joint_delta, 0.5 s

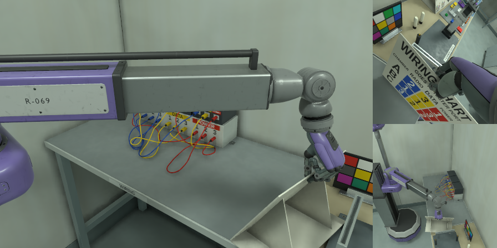R joints 42 90 263 -10 -78 41, 624 -522 979, -5 37 -93, 13 -92 -37, 0, tips 16 43 121, 23 57 121, 6 53 124, -8 29 66, -17 31 57. Torso joints 714. Base. Camera 7 -732 1423, 62 64 -46, 71 -70 -2

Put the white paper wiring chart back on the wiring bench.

R500514500501486498500t503528484i498488496m498481488r500500497l500500500 B500500500
